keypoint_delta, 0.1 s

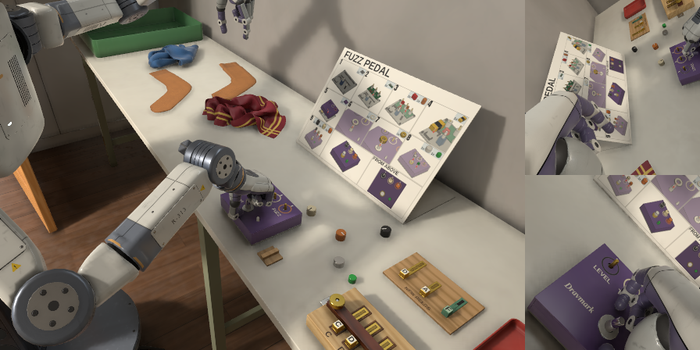R -21 589 662, 2 100 2, 71 -3 70, 24, tips 16 19 107, 17 73 108, 6 44 69, -10 42 60, -21 40 55. L -68 304 1030, 0 100 0, -79 0 62, 38, tips 15 -11 124, 15 -83 126, 7 -44 74, -10 -40 66, -21 -39 60. Base. Camera 627, 1 60 80, 100 -1 0

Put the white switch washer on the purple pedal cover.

R500500500497501497503501503t499497499i500500500m500500505r500500502l500499503 L500500500503500497496500503t500499501i500500500m500500500l501500499 B500500500
